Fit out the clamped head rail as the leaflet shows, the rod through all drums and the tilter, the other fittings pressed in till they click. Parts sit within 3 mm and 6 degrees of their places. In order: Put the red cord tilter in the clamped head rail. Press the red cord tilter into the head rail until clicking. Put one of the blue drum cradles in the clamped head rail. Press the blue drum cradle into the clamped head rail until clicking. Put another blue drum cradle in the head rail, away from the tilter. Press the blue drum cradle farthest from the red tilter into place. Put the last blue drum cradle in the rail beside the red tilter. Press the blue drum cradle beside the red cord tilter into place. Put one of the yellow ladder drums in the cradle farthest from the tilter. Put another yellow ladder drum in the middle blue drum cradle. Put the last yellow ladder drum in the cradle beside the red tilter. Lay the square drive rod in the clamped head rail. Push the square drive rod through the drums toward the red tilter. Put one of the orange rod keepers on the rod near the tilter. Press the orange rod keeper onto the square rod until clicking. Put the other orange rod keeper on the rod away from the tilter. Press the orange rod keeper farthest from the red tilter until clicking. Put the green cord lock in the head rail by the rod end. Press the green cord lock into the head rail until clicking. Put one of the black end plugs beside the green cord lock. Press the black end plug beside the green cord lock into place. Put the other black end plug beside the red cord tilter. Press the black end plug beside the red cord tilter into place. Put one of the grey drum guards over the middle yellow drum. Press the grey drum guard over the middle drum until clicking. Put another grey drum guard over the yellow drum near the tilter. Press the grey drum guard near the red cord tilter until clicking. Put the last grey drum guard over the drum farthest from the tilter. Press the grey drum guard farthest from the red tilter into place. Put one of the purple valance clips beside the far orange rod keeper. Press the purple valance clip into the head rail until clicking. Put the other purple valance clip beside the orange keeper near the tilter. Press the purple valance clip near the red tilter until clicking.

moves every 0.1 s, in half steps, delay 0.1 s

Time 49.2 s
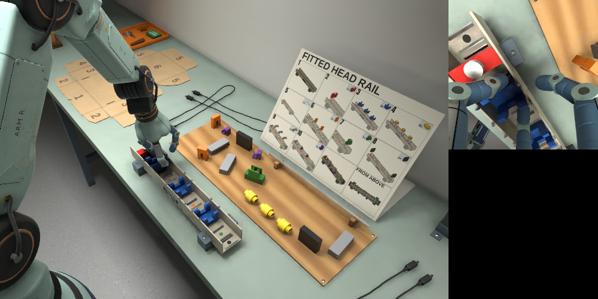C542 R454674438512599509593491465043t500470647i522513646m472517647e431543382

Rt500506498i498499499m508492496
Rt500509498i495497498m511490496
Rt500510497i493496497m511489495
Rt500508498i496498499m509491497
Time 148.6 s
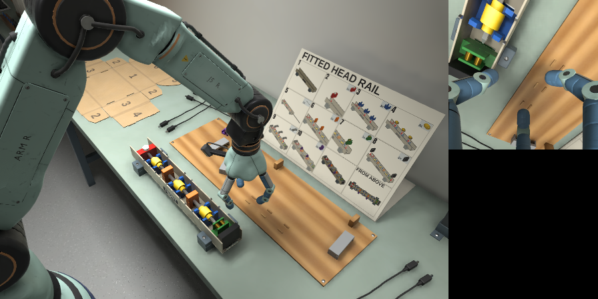C542 R508664395499600499576502564067t500457647i535520646m465521646e454543363

R500502622502492499500
R501500621502492499500
R500500622503494500500
R500502619503494500500
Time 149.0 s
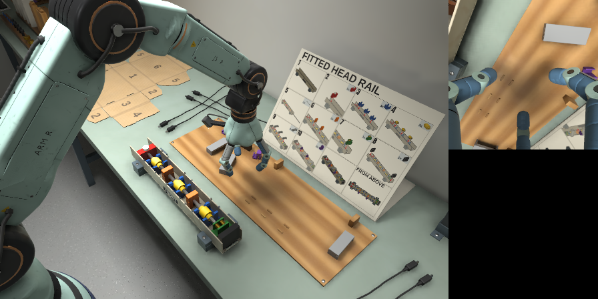C542 R508664425499600499572501569072t500456647i538522646m462522647e456554378

R500504619502494499500
R501508614502494499500
R501516590
R501522561502496499500
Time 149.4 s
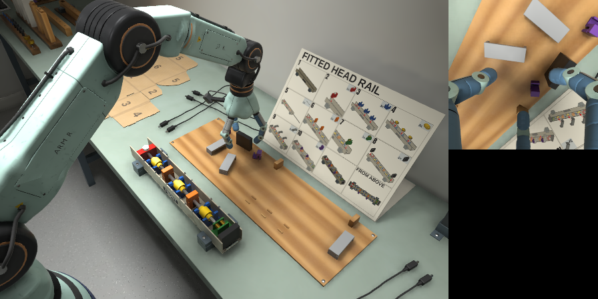C542 R508666451499600499569501573072t500456647i538522646m462522647e458569391

R500516531
hold
hold
hold
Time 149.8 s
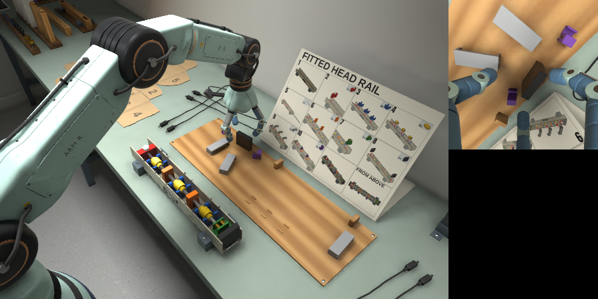C542 R508668457500600499568501574072t500456647i538522646m462522647e459573394

R502512499
R503524500503502500500
R501528502
R500524500
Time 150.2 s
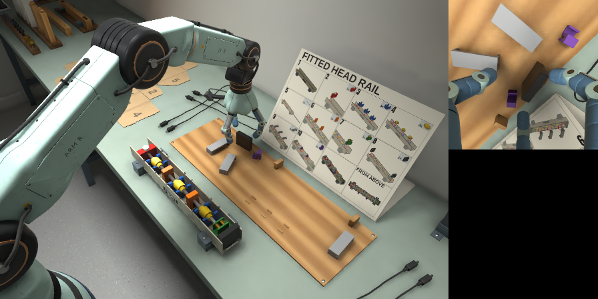C542 R508671457500600500568500573072t500456647i538522646m462522647e459574394

R500518500
R500512500
hold
hold
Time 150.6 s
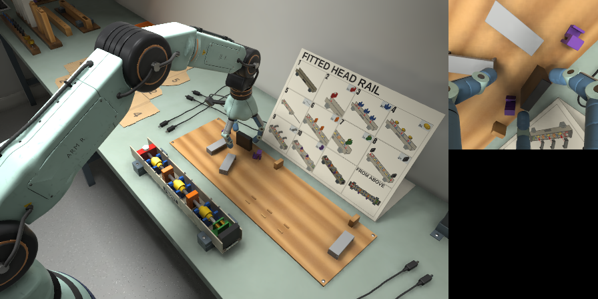C542 R508675457500600501568500573072t500456647i538522646m462522647e460576394

hold
Rt500505500i496498501m504497500
hold
Rt500505500i496498500m505497500
Rt500501500i499499500m501500500
